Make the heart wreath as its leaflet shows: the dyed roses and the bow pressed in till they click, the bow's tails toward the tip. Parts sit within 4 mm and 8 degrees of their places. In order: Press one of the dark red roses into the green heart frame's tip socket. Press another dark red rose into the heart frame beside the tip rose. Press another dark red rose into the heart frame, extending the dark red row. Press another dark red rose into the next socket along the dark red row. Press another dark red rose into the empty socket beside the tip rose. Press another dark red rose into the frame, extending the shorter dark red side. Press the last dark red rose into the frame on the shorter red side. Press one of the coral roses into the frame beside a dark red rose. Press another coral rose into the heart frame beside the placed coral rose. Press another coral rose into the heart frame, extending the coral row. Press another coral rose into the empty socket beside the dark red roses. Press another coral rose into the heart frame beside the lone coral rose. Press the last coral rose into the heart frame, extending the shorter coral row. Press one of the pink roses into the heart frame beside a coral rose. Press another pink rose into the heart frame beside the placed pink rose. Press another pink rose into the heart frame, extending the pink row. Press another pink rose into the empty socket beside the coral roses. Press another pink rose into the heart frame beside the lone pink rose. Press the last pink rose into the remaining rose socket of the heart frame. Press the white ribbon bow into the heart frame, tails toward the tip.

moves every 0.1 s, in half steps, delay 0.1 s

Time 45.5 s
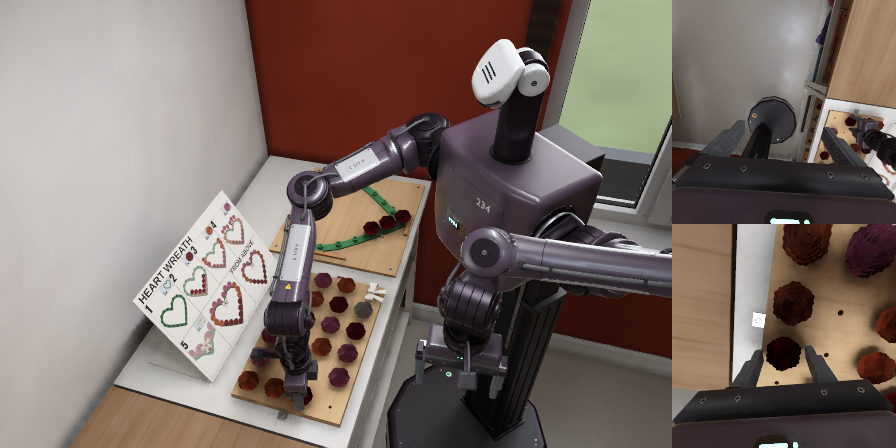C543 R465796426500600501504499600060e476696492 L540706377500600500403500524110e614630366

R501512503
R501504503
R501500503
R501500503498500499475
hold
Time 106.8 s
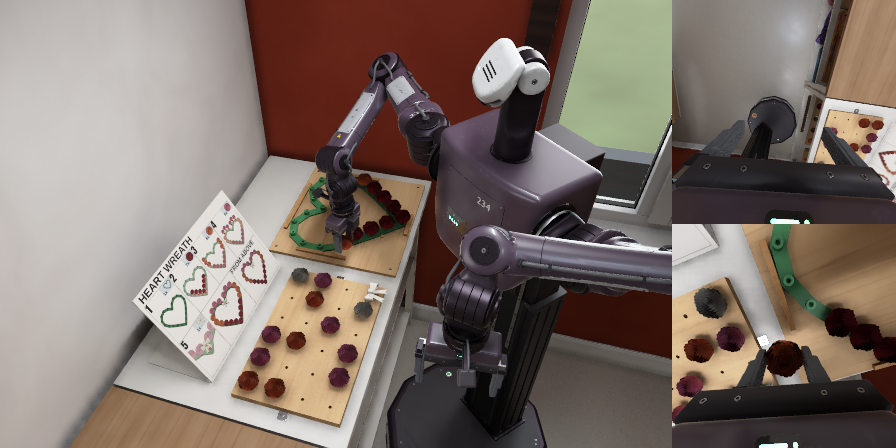C543 R492780543500600500554500584049e534673594 L540706378500600500403500524110e614630366

R502498606
R504498607e560482500
R505500605e552486499
R507500605e536486497
R508498606e529486496
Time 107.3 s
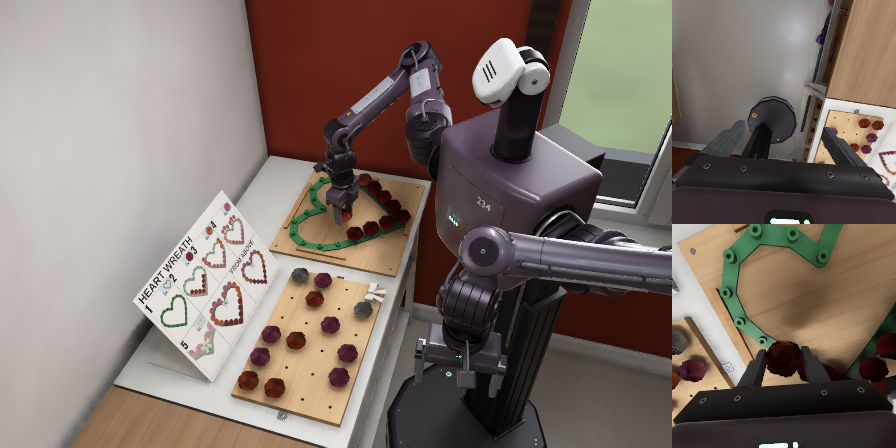C543 R492780573500600500554500584049e550667593 L540706378500600500403500524110e614630366

R509498604e519490496
R509500604e511494498
R509500604
R512498603
R514498604
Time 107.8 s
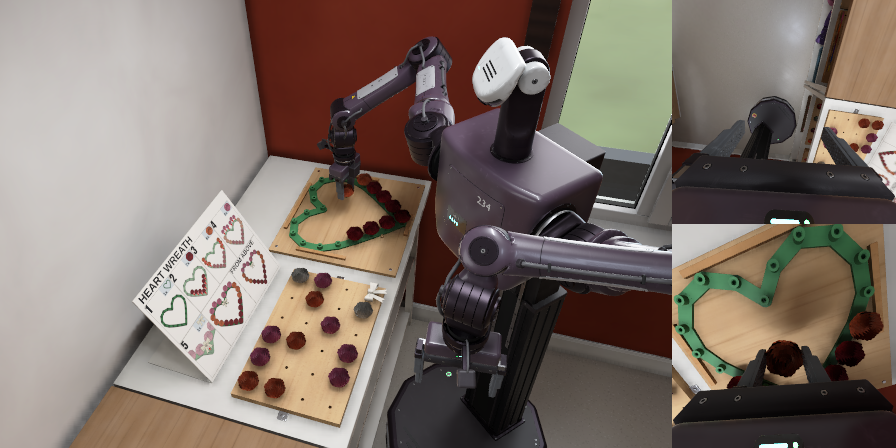C543 R494781602500600500554500584049e552665593 L540706378500600500403500524110e614630366

R514500604
R516500603e480510503
R517498601e475514503
R515498583e473510503
R512498563e478510502
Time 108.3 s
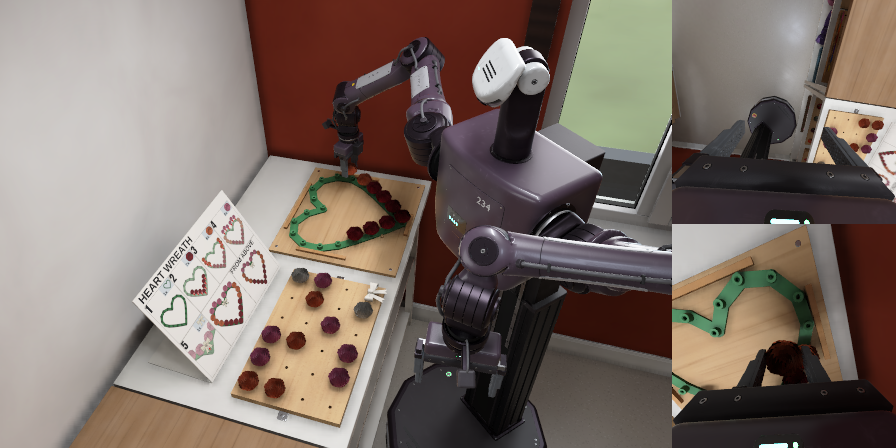C543 R498781631500600500554500584049e545667594 L540706378500600500403500524110e614630366

R509498538
R505498519
R503498508
R503498503
hold
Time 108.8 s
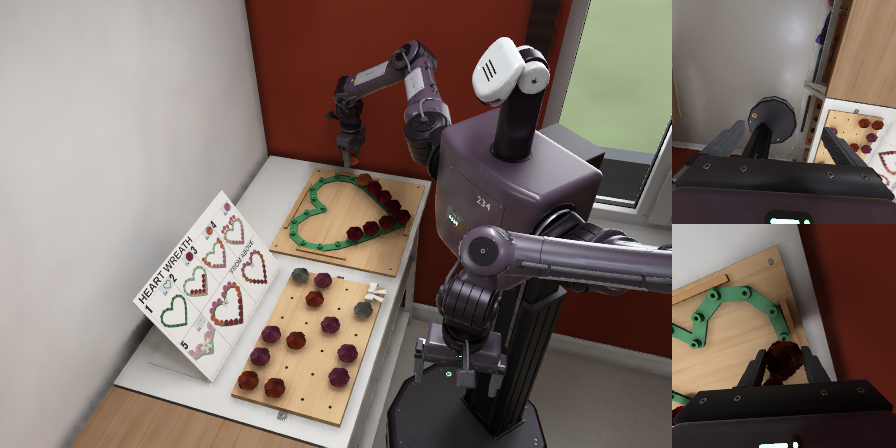C543 R499781639500600500554500584049e543668594 L540706377500600500403500524110e614630366

hold
hold
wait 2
R501498496
hold
hold
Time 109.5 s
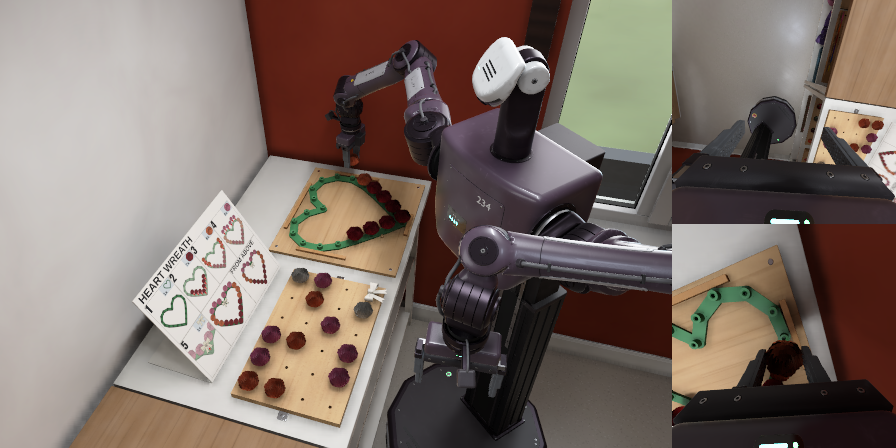C543 R499781638500600500554500584049e543668594 L540706378500600500403500524110e614630366

hold
R502514501
R503530499
R503540499
R502544501
R502536501
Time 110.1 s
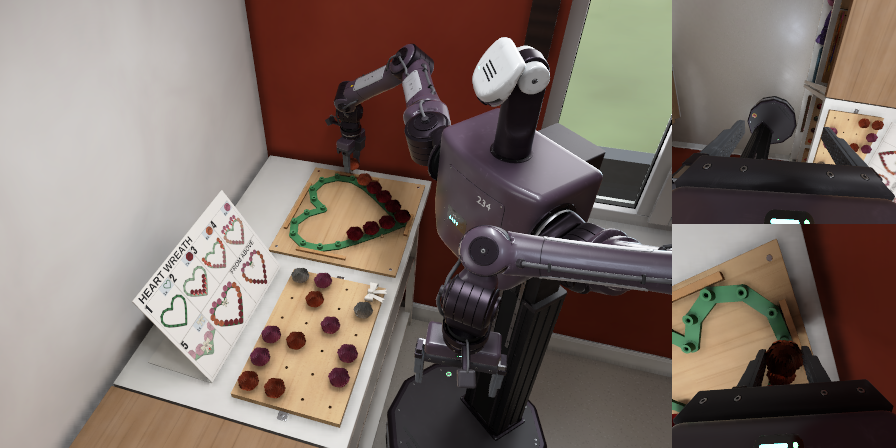C543 R499788639500600500554500584049e539673594 L540706378500600500403500524110e614630366

R503524499
R503520499
R503520499
R503520499
R503518499
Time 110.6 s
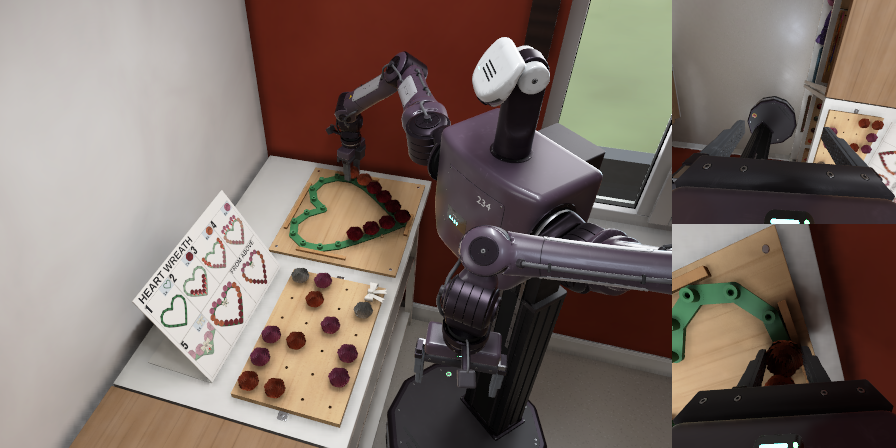C543 R499795639500600500554500584049e537676594 L540706377500600500403500524110e614630366

R503518499
hold
hold
R503510499500500500510
R503500499500500500511
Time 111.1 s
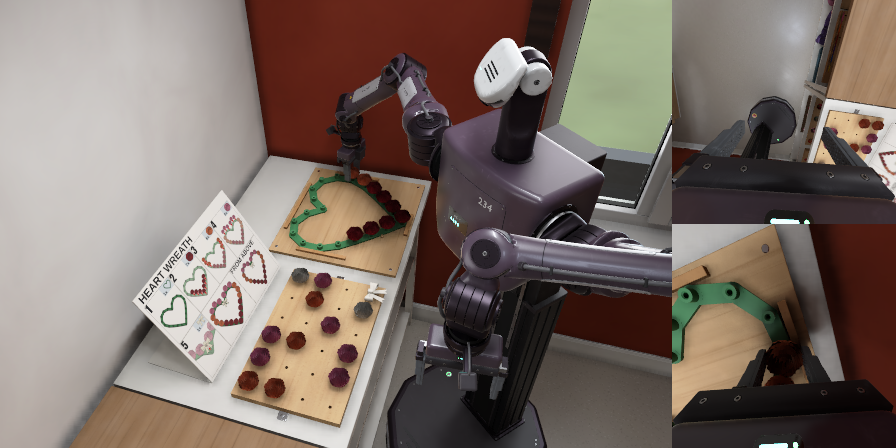C543 R499795639500600500554500584049e537677594 L540706377500600500403500524110e614630366

R503498499
hold
hold
R503492497
R503482499
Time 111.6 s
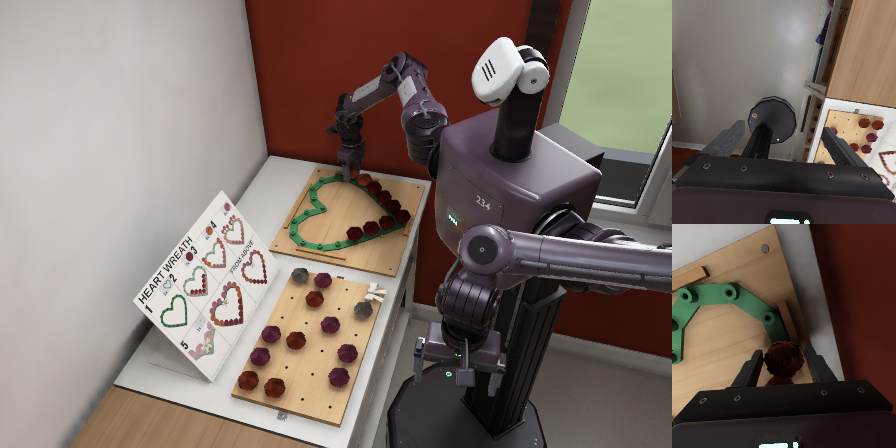C543 R499795639500600500554500584060e538676594 L540706378500600500403500524110e614630366

R503468499
R501446487e526470499
R497432473500498500500e533460498
R491448441500490500500e536466497
R484476408498482499500
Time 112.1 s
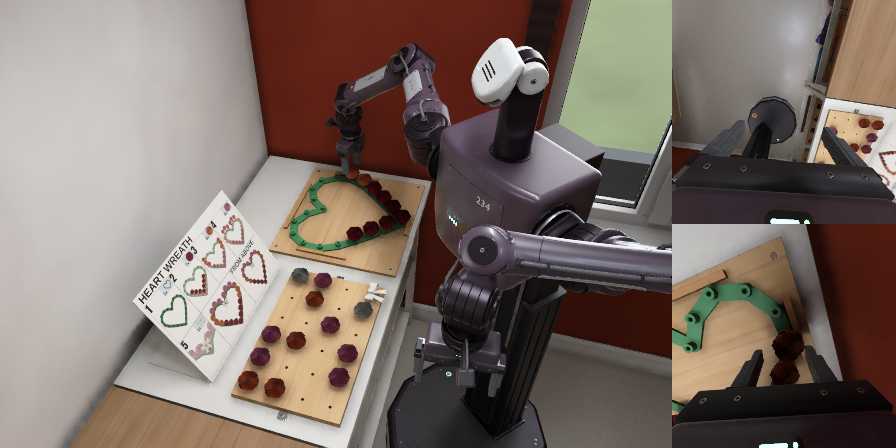C543 R498782634500600501553499585060e545667594 L540706378500600500403500524110e614630366

R480492396498478499500
R480498396500478500500
R481500394499478502500
R483500395497476501500e500500500
R483498395498476499500e493504502
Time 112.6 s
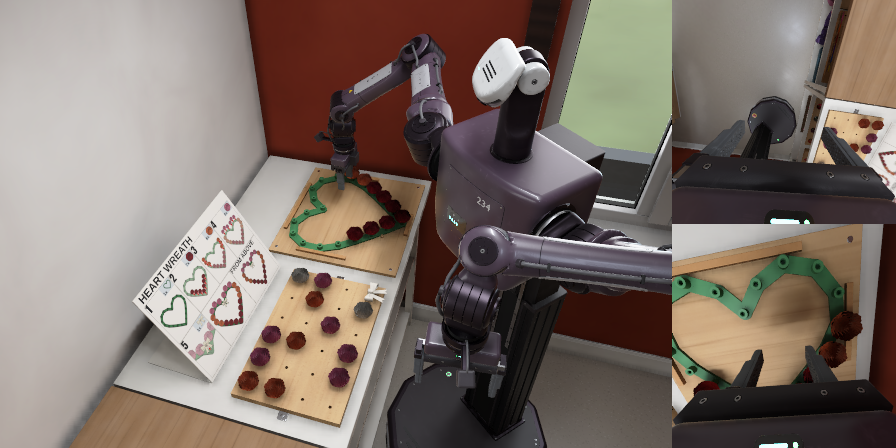C543 R492781606500600500534500594060e548664593 L539706378500600500403500524110e614630366

R482498397500478500500e482506502
R480500396500478500500e478506502
R481502394500476500500e467512502
R482502397500476500500
R482500397498478499500
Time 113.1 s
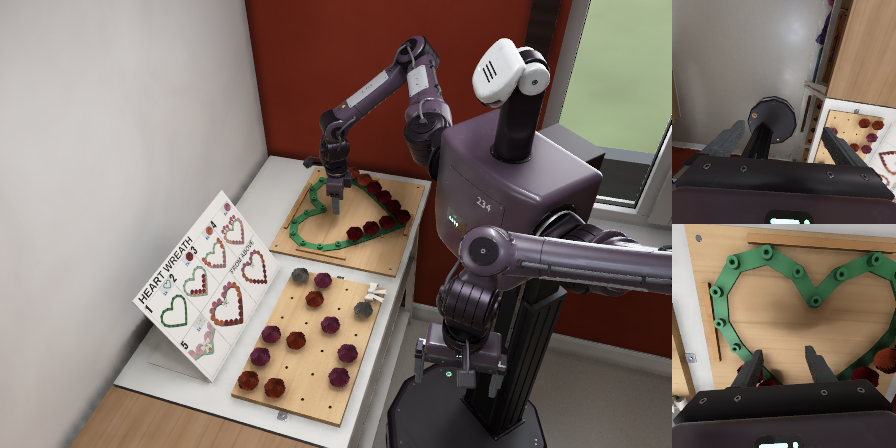C543 R486781576500600501512499599060e541666593 L540706378500600500403500524110e614630366

R482502397498478499500
R480502396500476500500
R480502396500476500500
R483504395499478502500
R482506397499478502500
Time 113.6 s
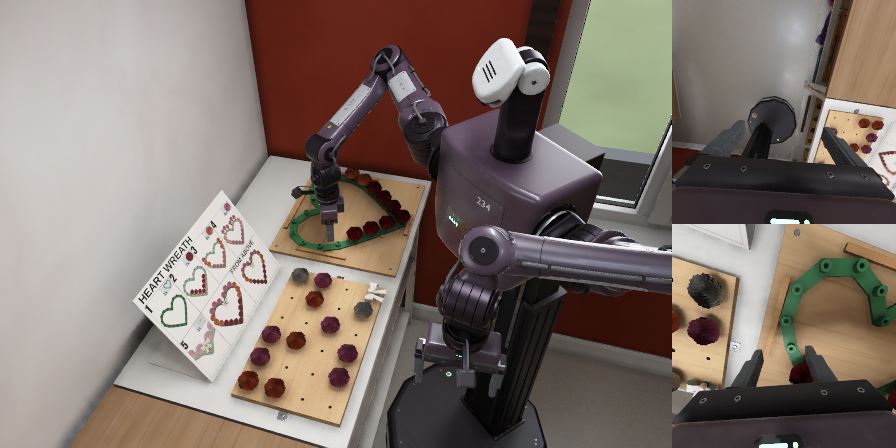C543 R480782548500600500489500599060e521673591 L540706378500600500403500524110e614630366

R480506396500476500500
R482508397500476500500
R482508397500478500500
R482508397500478500500
R481508400500478500500e418530430
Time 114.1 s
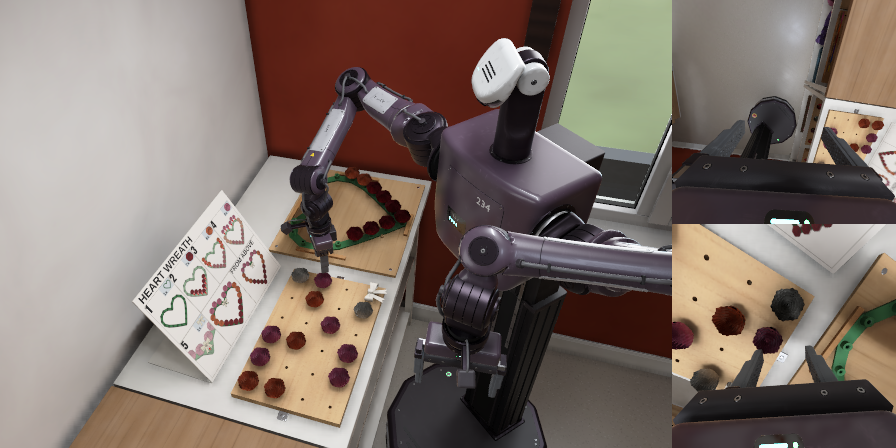C543 R474785518500600500467500595060e497683577 L540706377500600500403500524110e614630366

R485508417500482500500e435522436
R490506438499486502500e455514450
R497506463497490501500
R499502480
R499500491500498500500
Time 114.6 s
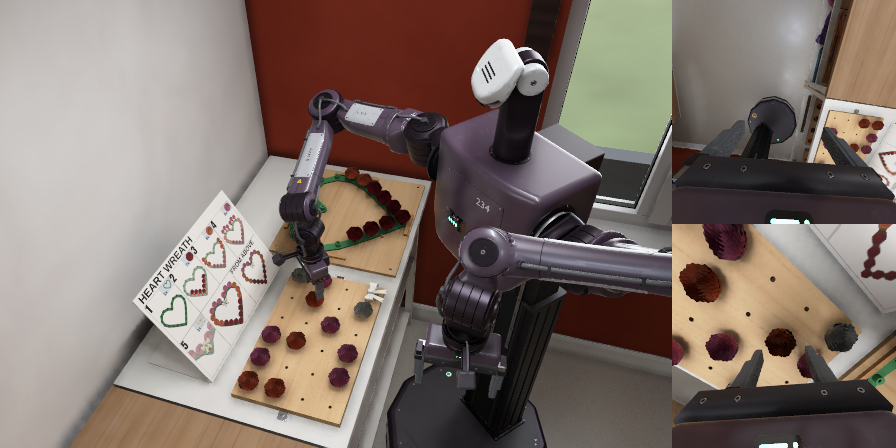C543 R471787501500600500455500589060e486687566 L540706377500600500403500524110e614630366

R500500496
hold
hold
R502498501
hold
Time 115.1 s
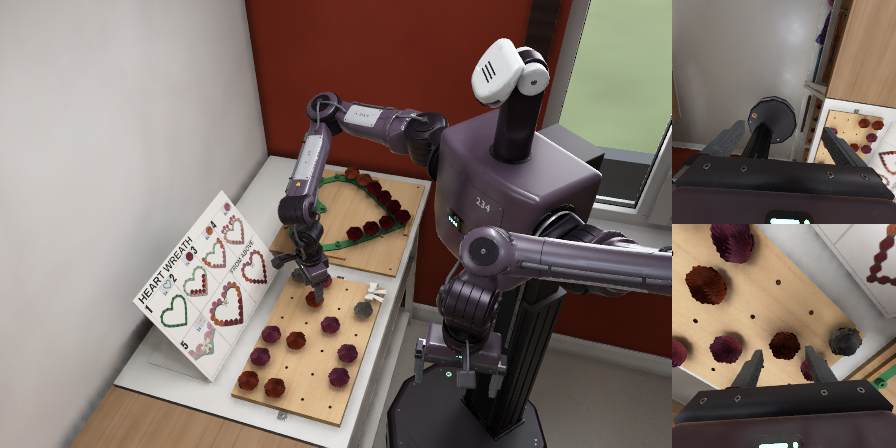C543 R471787500500600500454500589060e485687565 L540706377500600500403500524110e614630366

hold
hold
hold
R501498503
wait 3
R502512501
R502528501
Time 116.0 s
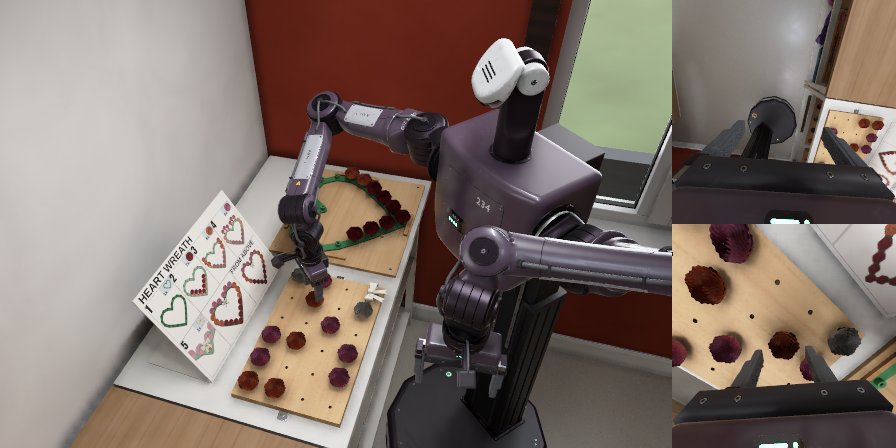C543 R470787500500600500454500589060e485688565 L540706377500600500403500524110e614630366

R502536501
R504536500
R504530501
R502522501
R500512500
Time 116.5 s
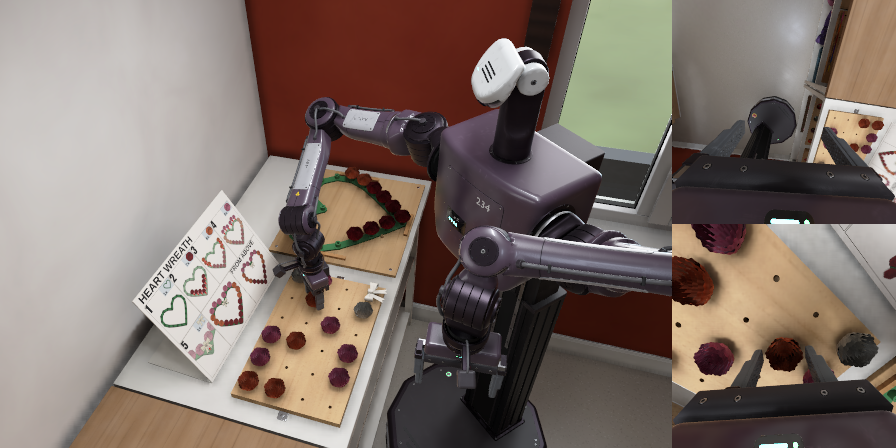C543 R470797500500600500454500589060e484691563 L540706377500600500403500524110e614630366

R502504501
hold
hold
R502498501500500500475
hold
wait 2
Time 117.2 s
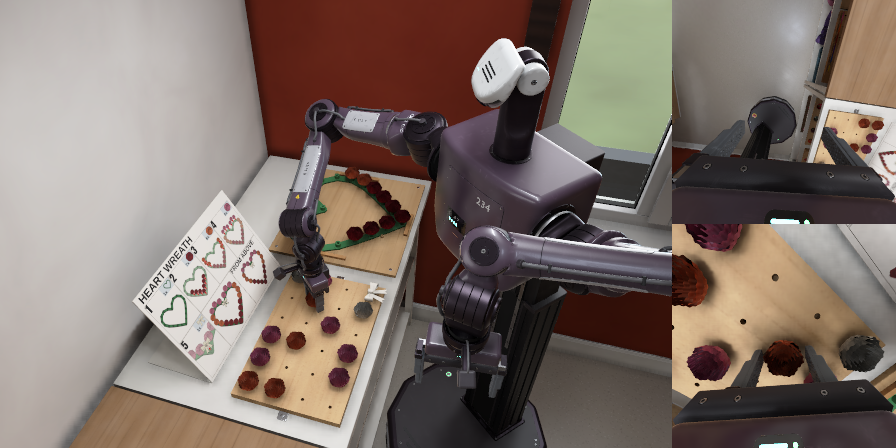C543 R470798500500600500454500589050e484691563 L540706377500600500403500524110e614630366

hold
hold
R503492499
R503476499
R502452505
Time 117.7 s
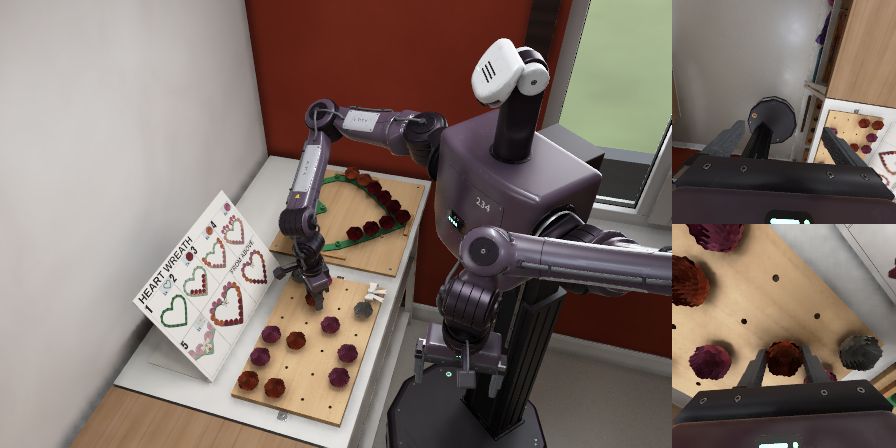C543 R470796500500600500454500589049e484690563 L540706377500600500403500524110e614630366

R505426510
R506426534
R509448572
R511472599
R514488608
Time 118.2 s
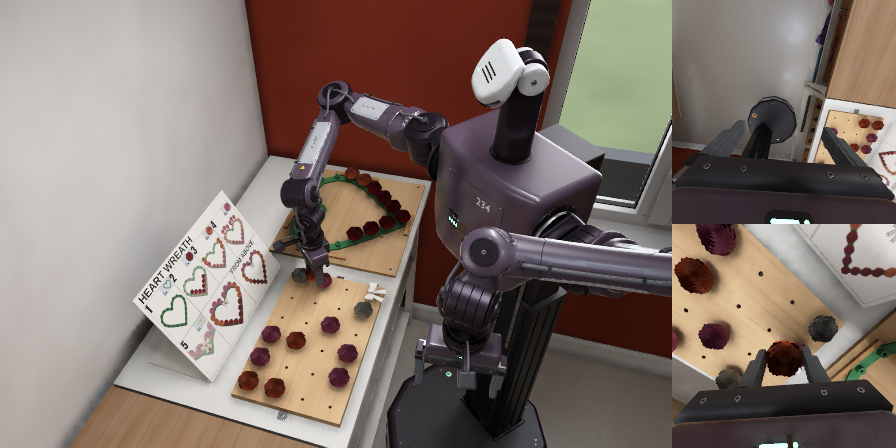C543 R472780514500600500454500589049e497682577 L540706377500600500403500524110e614630366

R514496608
R512500608
R513500606
R513498606e580478533
R514498608
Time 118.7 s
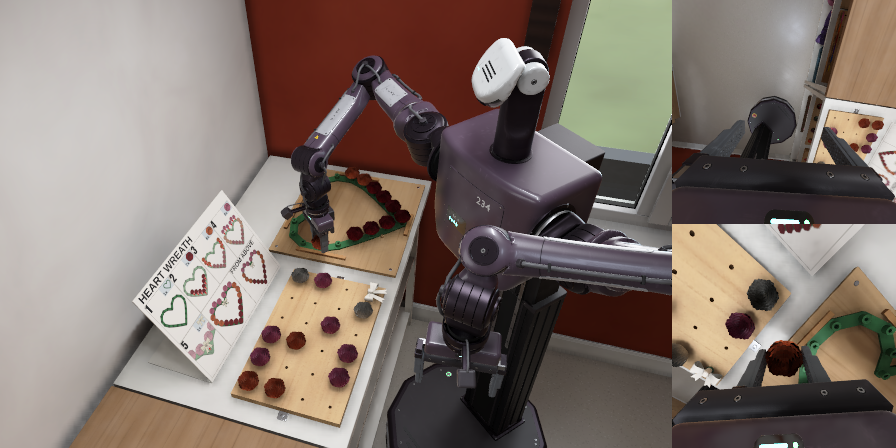C543 R475780544500600500454500589049e520674590 L540706377500600500403500524110e614630366

R514498608
R514500608
R513500606
R511498605e545486505
R512498608e535490503
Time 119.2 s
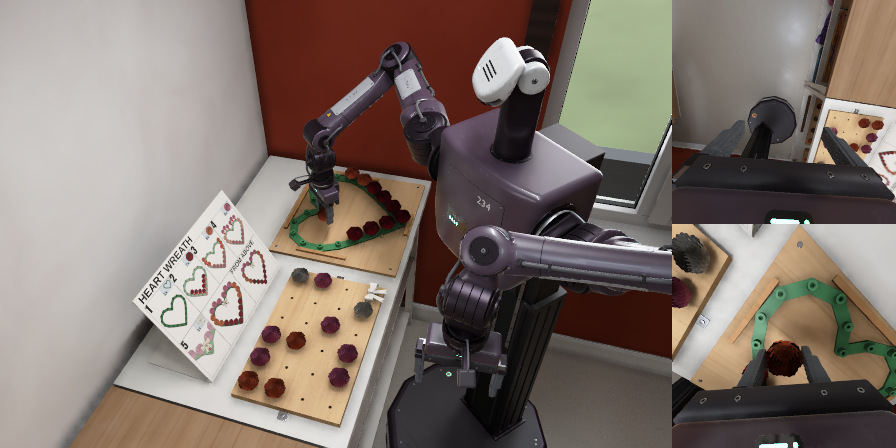C543 R478780575500600500454500589049e536668593 L540706378500600500403500524110e614630366

R513498606e525488501
R513498606e517488500
R515500606e511494500
R515498606
R513498606
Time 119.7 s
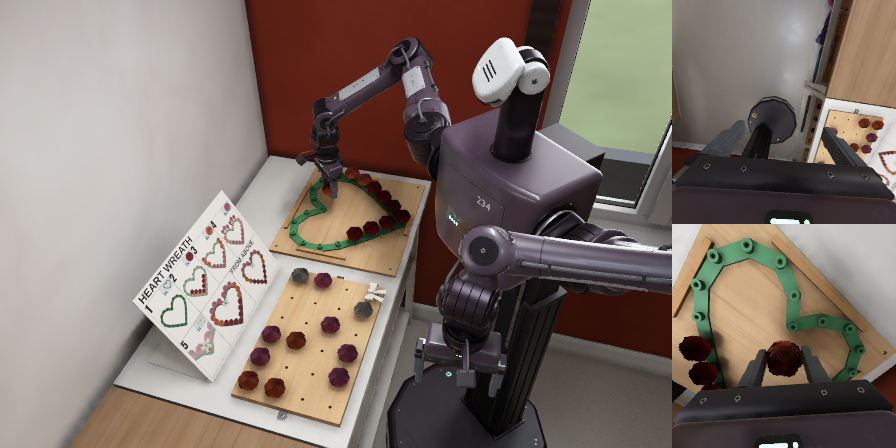C543 R481780605500600500454500589049e540666593 L540706378500600500403500524110e614630366

R513500606
R512500608
R513498606e470516499
R513498595e468520499
R511498577e465520497
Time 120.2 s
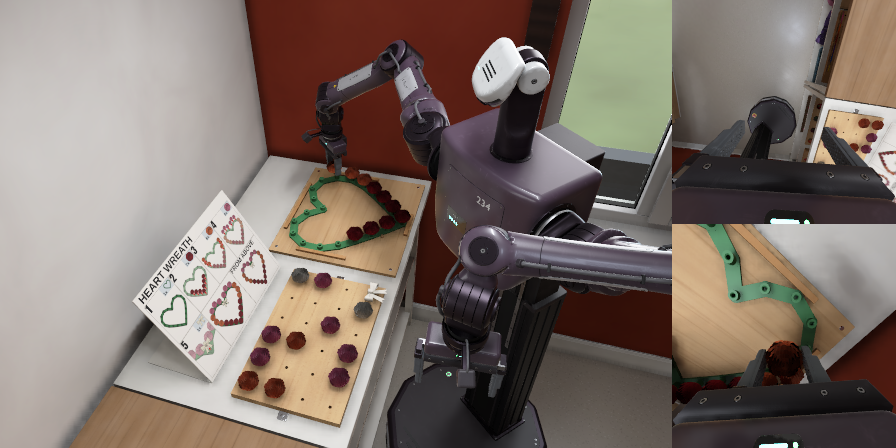C543 R484781634500600500454501589049e532668593 L540706378500600500403500524110e614630366

R507498554
R503498531
R505498515
hold
R504498501
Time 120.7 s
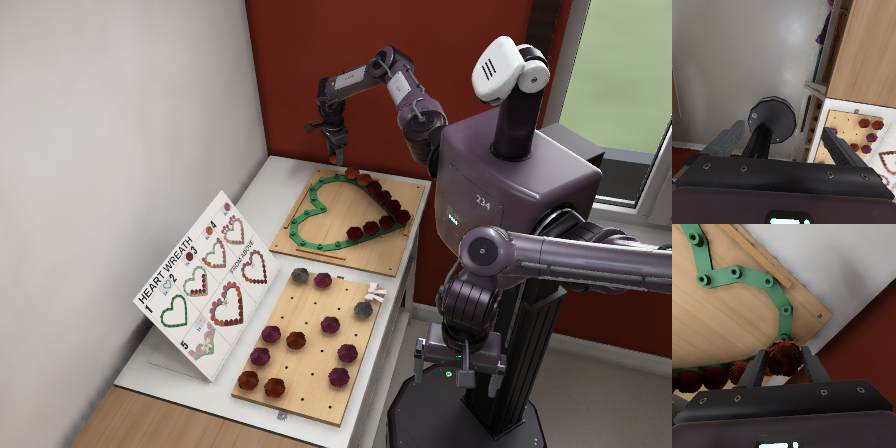C543 R485781642500600500454500589049e528670592 L540706377500600500403500524110e614629366

hold
R502498501
hold
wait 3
R503498497
hold
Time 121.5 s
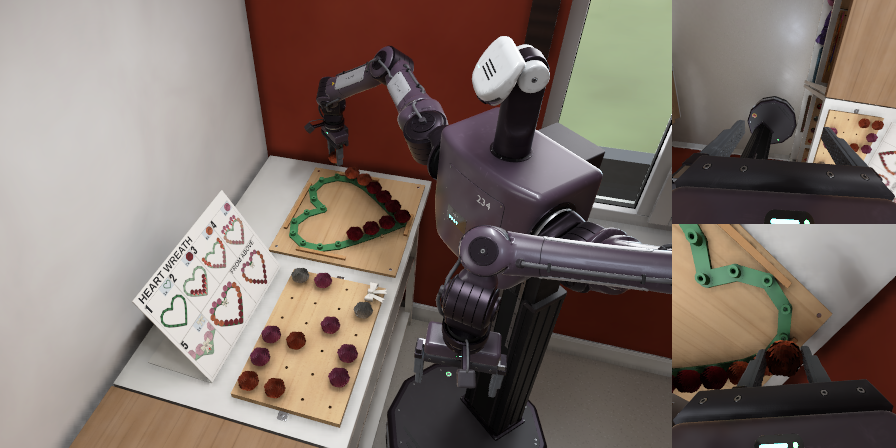C543 R485781642500600500454500589049e528671592 L540706378500600500403500524110e614629366

hold
hold
R503512499
R503530499
R503542499
R503544499
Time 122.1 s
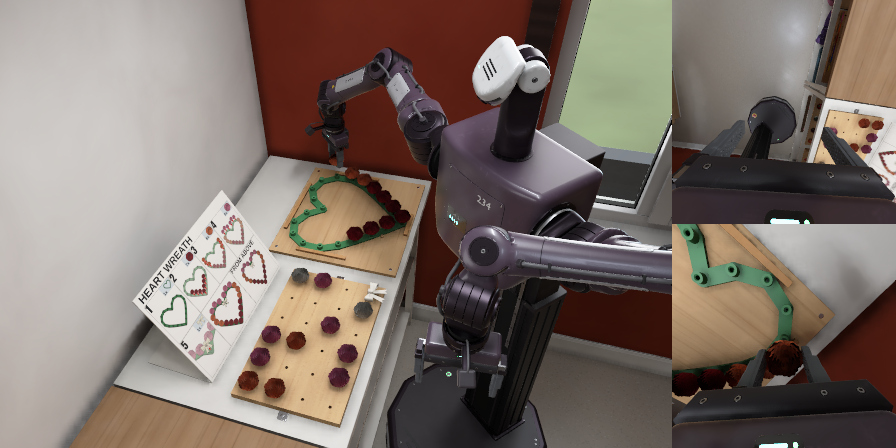C543 R485786642500600500454500589049e525674592 L540706378500600500403500524110e614629366

R503536499
R503524499
R503518499
R503518499
R503520499
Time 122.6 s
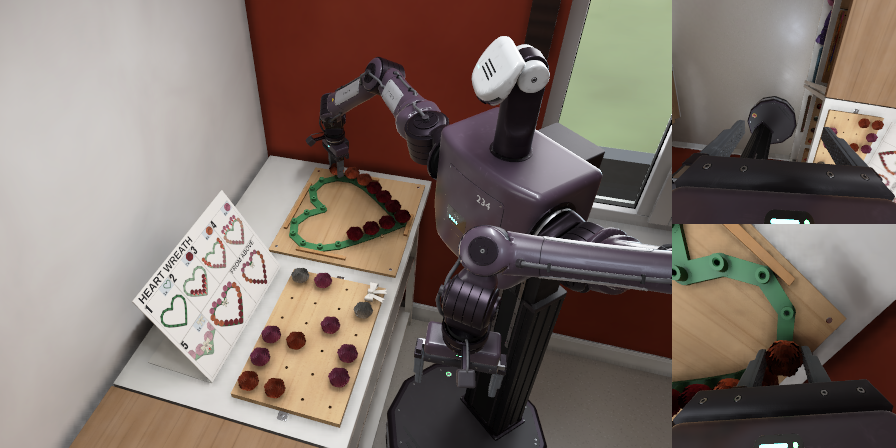C543 R485794642500600500454500589049e522678591 L540706378500600500403500524110e614629366

R503518499
R503518499
hold
hold
R503508499500500500510
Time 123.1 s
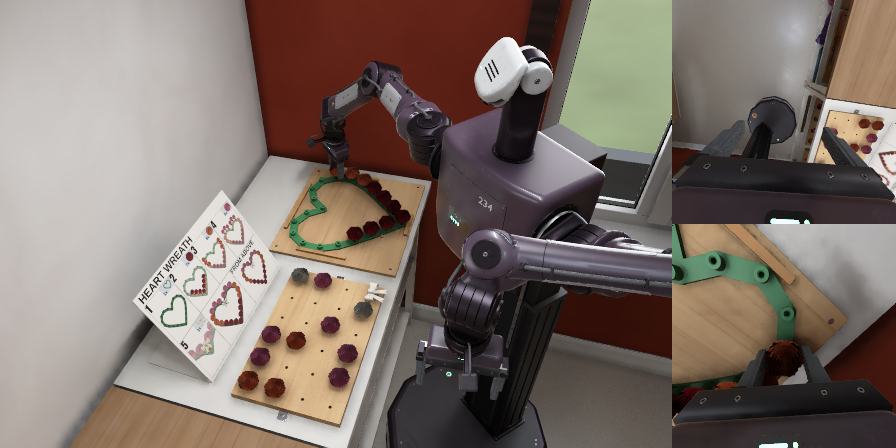C543 R485795642500600500454500589049e520679591 L540706377500600501403500524110e614629366

R503500499500500500511
R503498499
hold
hold
R503492497
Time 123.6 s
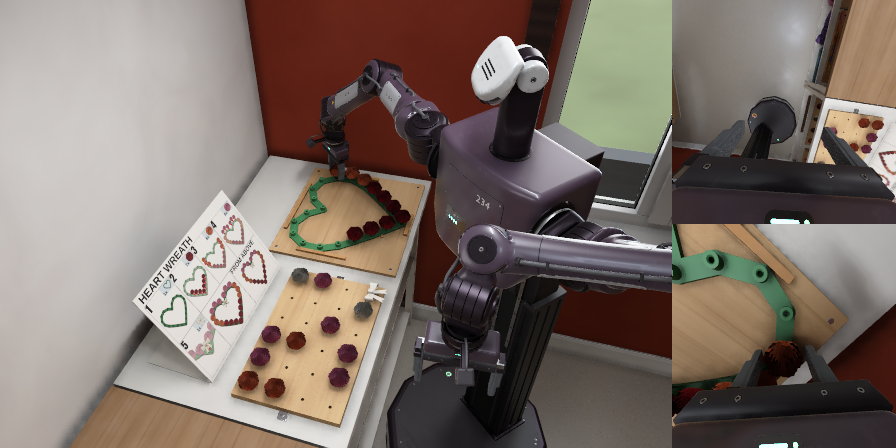C543 R485795642500600500454500589060e522678591 L539706378500600500403500524110e614629366

R503482499
R503468499
R502446490
R497432473
R491446441
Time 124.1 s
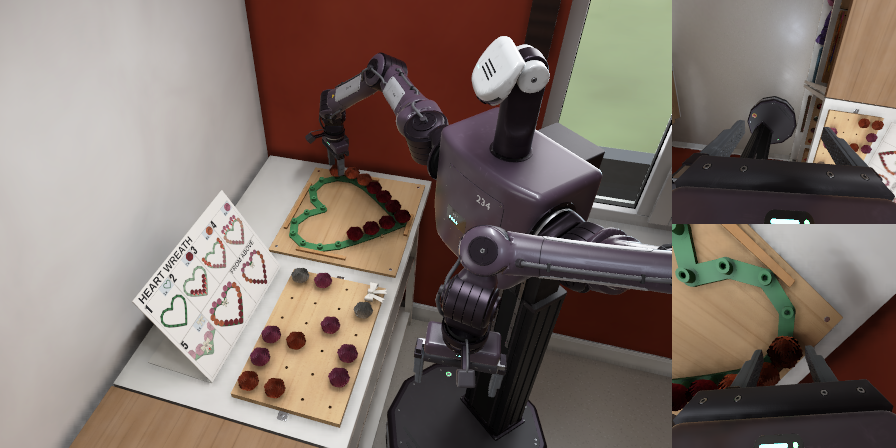C543 R485786641500600500454500589060e528670592 L539706378500600500403500524110e614629366

R484474408
R478492395e527486502
R478498395e521496502
R478498395e515500501
R480498396
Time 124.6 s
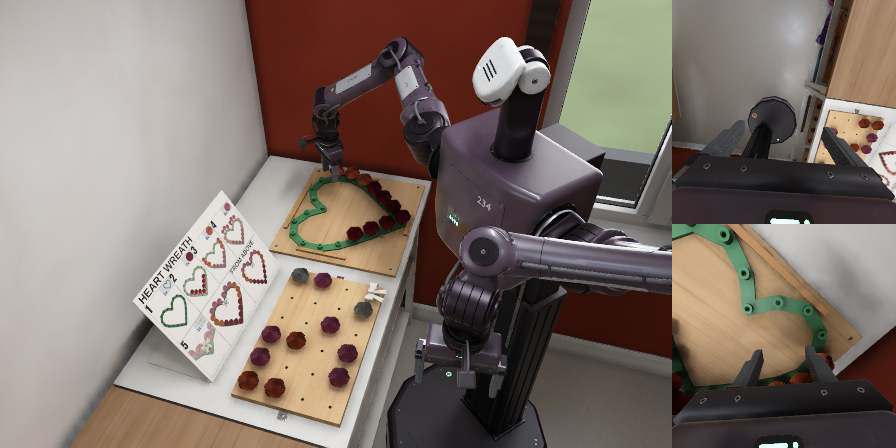C543 R480781615500600501454499589060e535665593 L540706377500600500403500524110e614630366

R480500396
R480500396
R478498395
R478498397e477518500
R478500397e467520498
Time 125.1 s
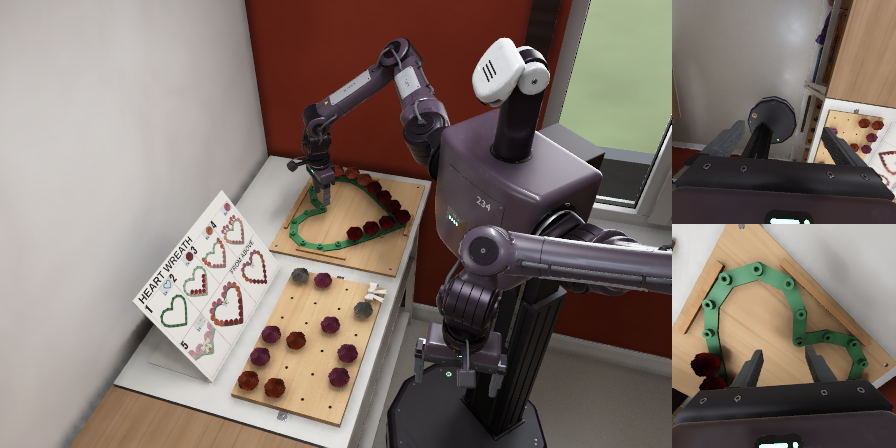C543 R473781586500600500454500589060e532668593 L540706377500600500403500524110e614630366

R478500397e459522495
R478500397e450524489
R478500395e449524489
R478500395
R475498398
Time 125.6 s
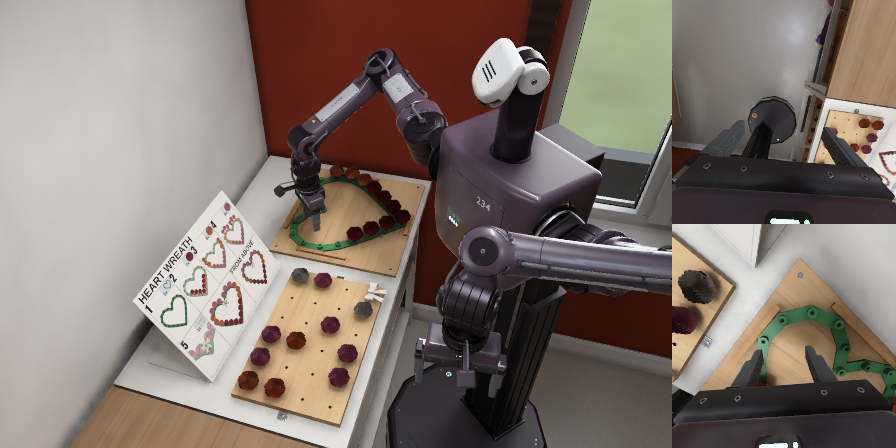C543 R466781557500600500454500589060e518674590 L539706378500600500403500524110e614629366

R478500397
R476500396
R477502399
R478500397
R476500396
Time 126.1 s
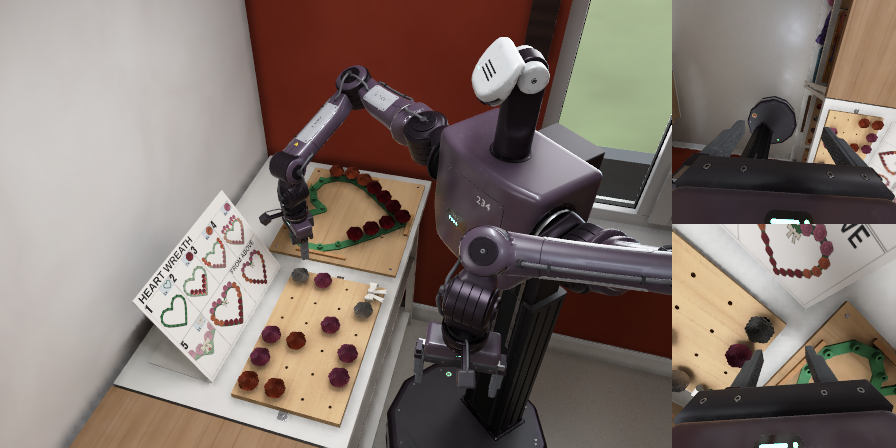C543 R459782529500600500454500589060e498681579 L540706378500600500403500524110e614629366

R473500397
R475502398
R475502398
R475502398
R475502398
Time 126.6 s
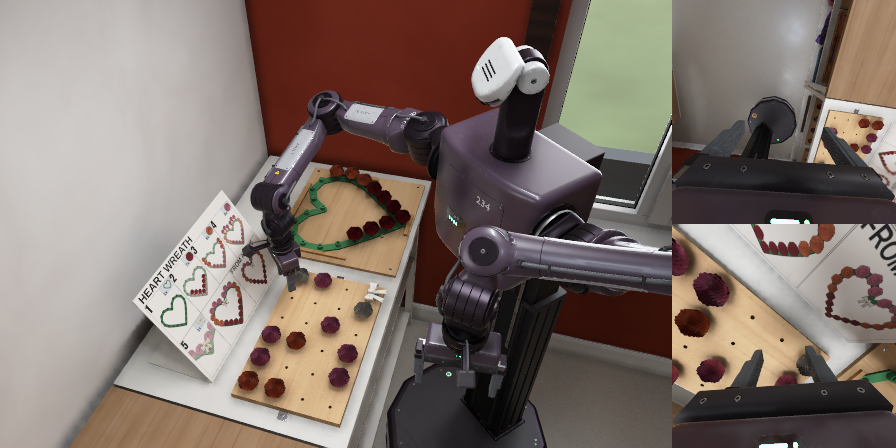C543 R451783500500600500454500589060e481689559 L540706377500600500403500524110e614630366

R475504398
R474504400
R472504399e467506397
R472504399e475504394
R472504399
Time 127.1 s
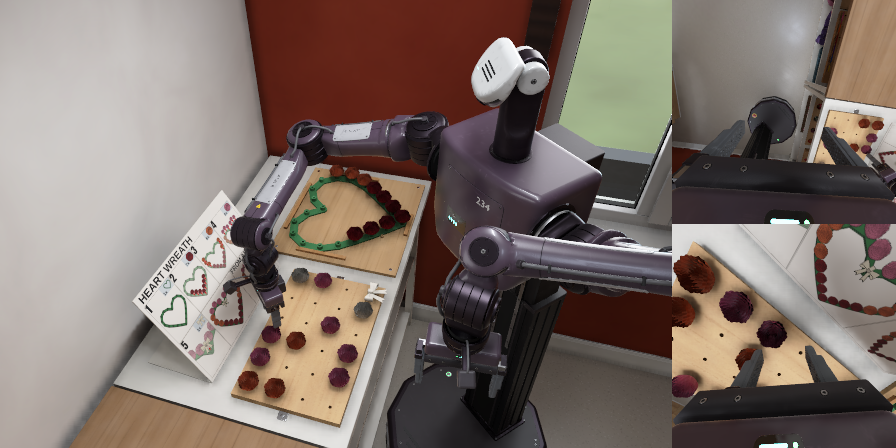C543 R443784472501600500454500589060e471692532 L540706377500600500403500524110e614630366

R474504400
R472506401
R473506404
R477504420
R484504442
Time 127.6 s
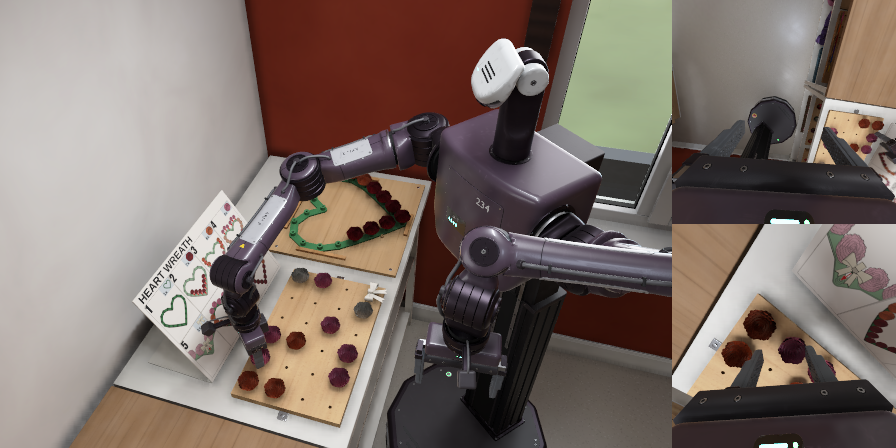C543 R435786444501600500454500589060e473694500 L540706377500600500403500524110e614630366

R490502466
R496500483
R500498496
R499498502
R501500503
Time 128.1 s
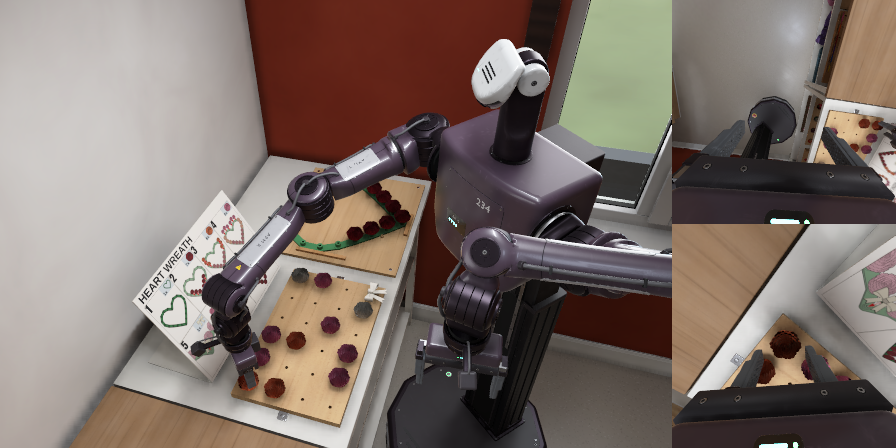C543 R432787436500600500454500589060e477694490 L540706377500600500403500524110e615630366

hold
hold
hold
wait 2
R504498506
R503498510
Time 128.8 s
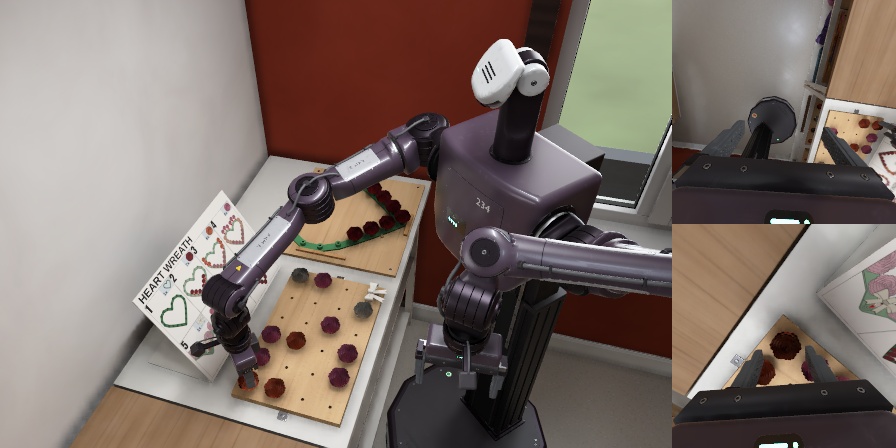C543 R432787436500600500454500589060e477694490 L540706377500600500403500524110e615630366

hold
R504498506
hold
hold
R503512503
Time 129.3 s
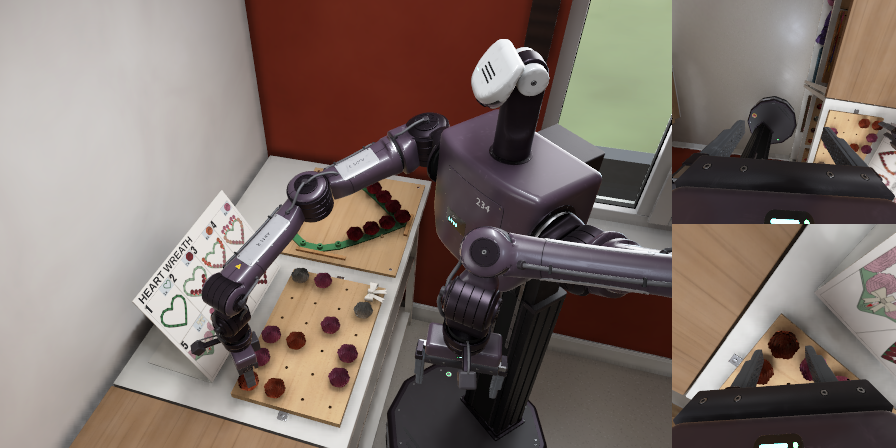C543 R432787437500600500454500589060e476694491 L540706377500600500403500524110e615630366

R503526503
R506534502
R503534503
R503528503
R503520503
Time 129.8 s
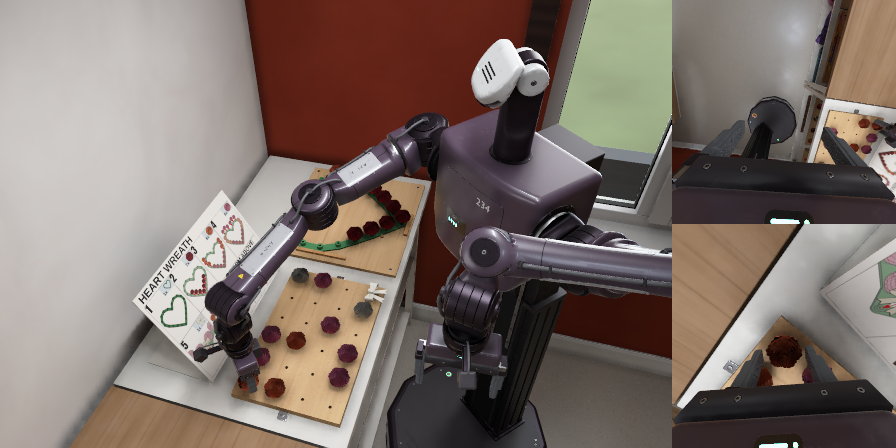C543 R432795437500600500454500589060e480699486 L540706377500600500403500524110e614630366

R505510504
R505504504
hold
R504498506
hold
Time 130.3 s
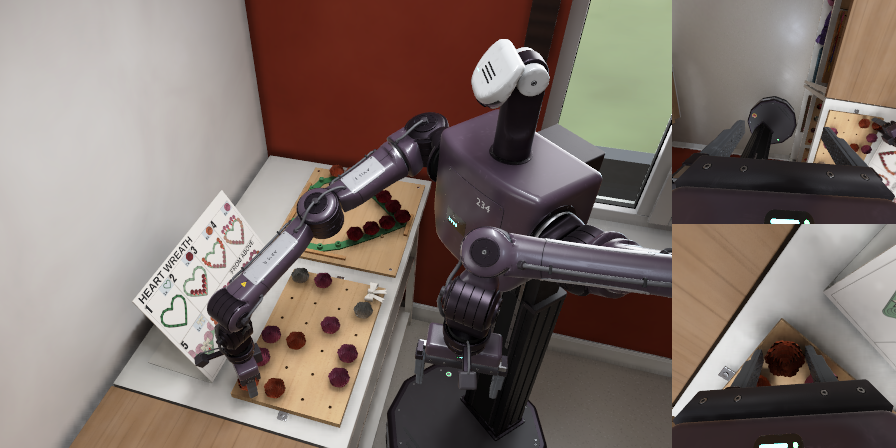C543 R432798436500600500454500589060e482700484 L540706377500600500403500524110e615630366

R504496506500500500475
hold
hold
hold
hold
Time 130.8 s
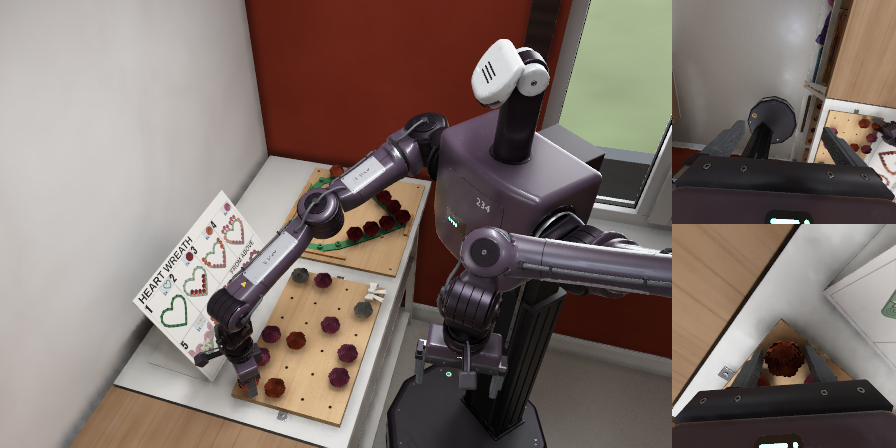C543 R432798437500600500454500589051e482700483 L540706377500600500403500524110e615630366

hold
R507490505
R507476505
R507452509
R509424516
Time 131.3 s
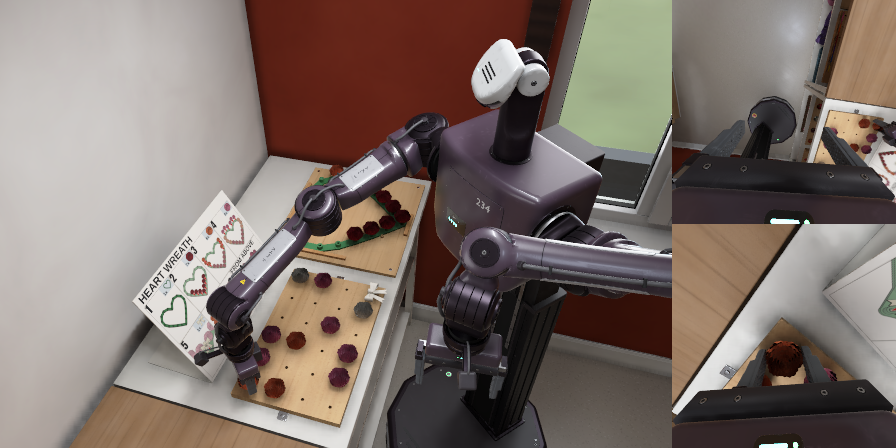C543 R432795437500600501454500589049e478697489 L540706377500600500403500524110e615630366

R516422536
R531448565
R540472586e477486615
R544486596e485476610
R547496602e495472603
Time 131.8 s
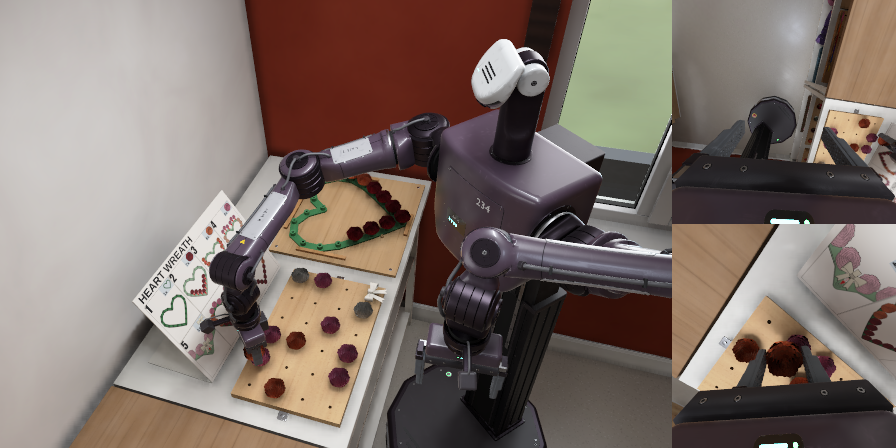C543 R439780452499600500454500589049e470690519 L540706377500600500403500524110e615630366

R548502602e505480603
R549502600e515492600
R548500602e523496597
R548500602e530492595
R547502600e538494592
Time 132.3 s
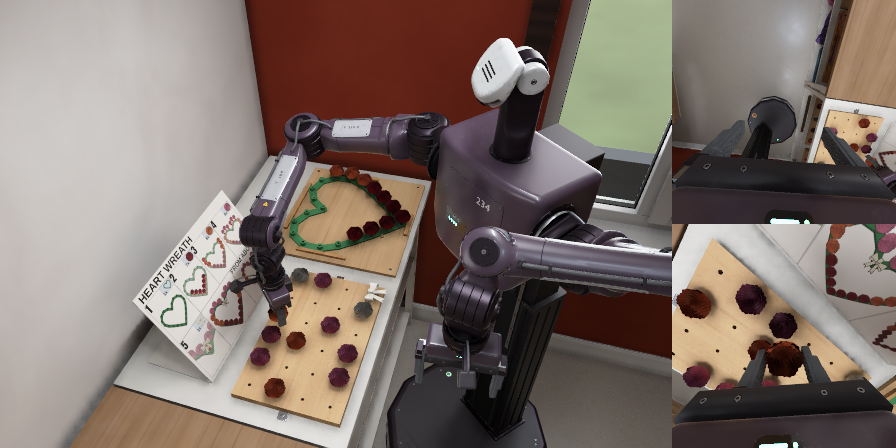C543 R452780480500600500454500589049e475686548 L540706377500600500403500524110e614630366

R545500599e545488590
R545500599
R547500600
R547500600
R545498599
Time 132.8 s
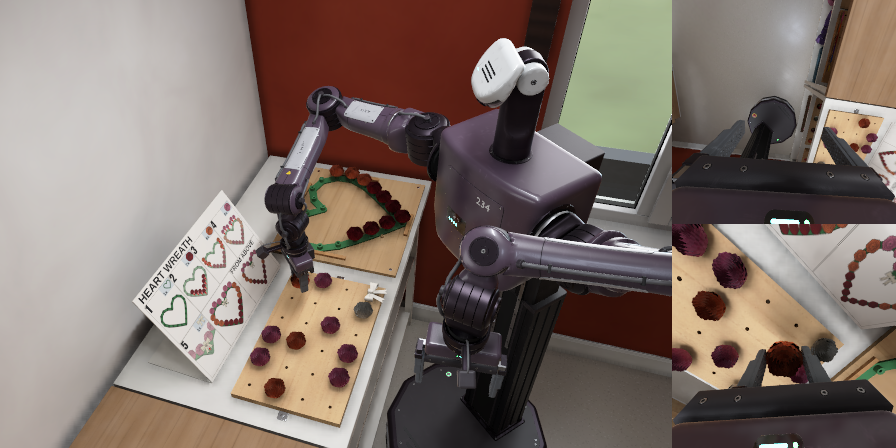C543 R464780507500600500454500589049e492682573 L540706377500600500403500524110e614630366

R545498599
R548500598
R548500598
R545500599
R546500597
